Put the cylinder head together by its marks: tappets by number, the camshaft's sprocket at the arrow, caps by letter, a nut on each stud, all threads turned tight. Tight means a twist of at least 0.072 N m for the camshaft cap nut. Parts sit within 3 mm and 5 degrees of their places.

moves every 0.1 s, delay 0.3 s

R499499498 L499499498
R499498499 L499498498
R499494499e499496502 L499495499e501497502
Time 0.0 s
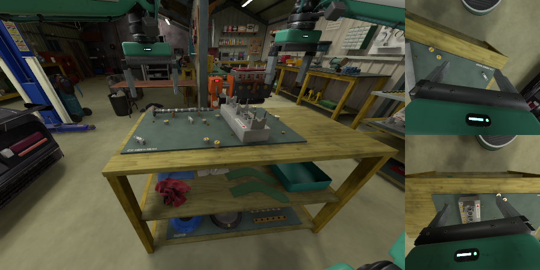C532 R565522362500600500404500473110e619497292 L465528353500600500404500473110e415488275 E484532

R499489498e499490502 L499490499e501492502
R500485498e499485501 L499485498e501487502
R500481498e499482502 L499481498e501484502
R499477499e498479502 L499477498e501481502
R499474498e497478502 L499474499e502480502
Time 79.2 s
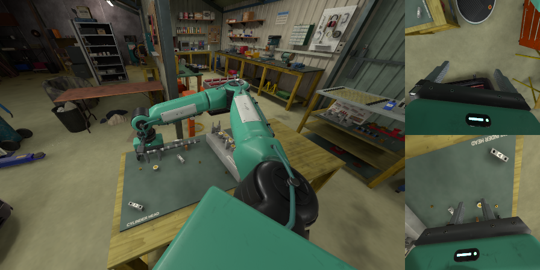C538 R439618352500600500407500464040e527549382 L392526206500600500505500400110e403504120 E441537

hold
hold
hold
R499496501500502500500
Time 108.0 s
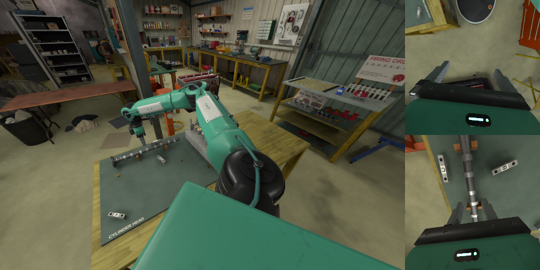C539 R410639402500600500555500416047e498556382 L396526193500600500517500401110e417504109 E434538

R502502499500500501500
hold
hold
hold
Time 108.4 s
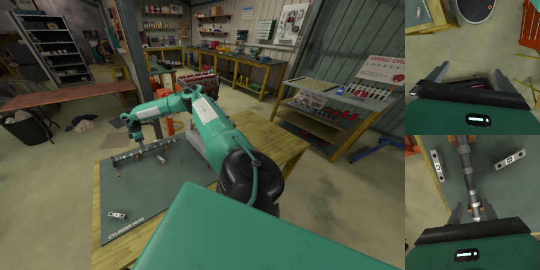C539 R408644401500600501551500414047e494558381 L396526193500600500517500401110e417504109 E434538

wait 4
R501499500
hold
hold
hold
R502504499
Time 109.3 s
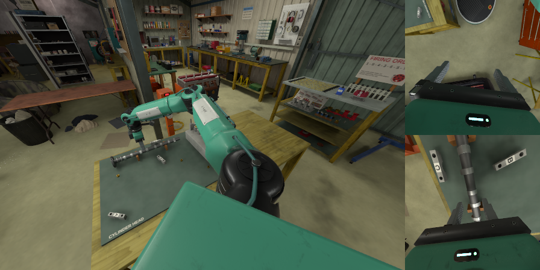C539 R408645401500600500551501414047e495558382 L396526193500600500517500401110e417504109 E434538

R502510499
R502516500
R501517500
R502518499
R501515499500500500500
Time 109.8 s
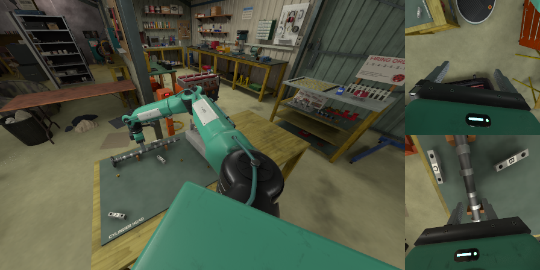C539 R409648401500600500551500414047e495560382 L396526193500600500517500401110e417504109 E434538

R501512499
R501509499
R501504499
hold
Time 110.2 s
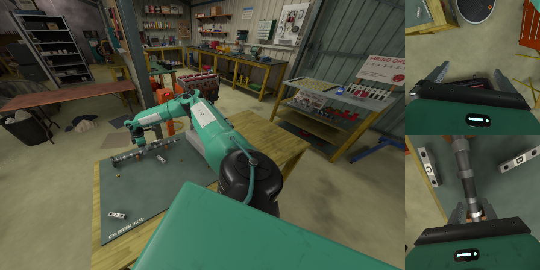C539 R409655401500600500551500414047e493563381 L396526193500600500517500401110e417504109 E434538

hold
R501499499500500500460
R501499499500500500460
R501499499500500500466
